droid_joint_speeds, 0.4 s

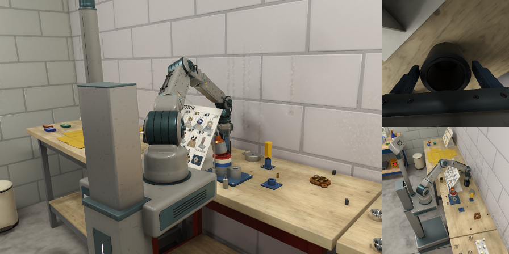R joints -32 60 -32 74 34 56 39, 668 158 48, 0 0 -100, 70 72 0, 95. Torso joints 580. Base. Camera -626 -652 500, 76 61 -22, 62 -79 -3

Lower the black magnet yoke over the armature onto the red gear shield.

[0.01, 0.03, 0.01, -0.01, 0.01, -0.02, 0.00, 0.14, 0.000, 0.000, 0.000, 0.000]
